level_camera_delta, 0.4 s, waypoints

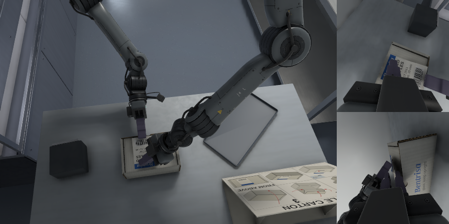R -93 830 321, 13 24 -96, -3 97 23, 16. L -84 833 225, -62 75 -23, -34 0 94, 0. Base. Camera 1792, 0 89 45, 100 0 0

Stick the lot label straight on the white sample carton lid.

R496497529501500500500 L501503501500501499500 B500500500
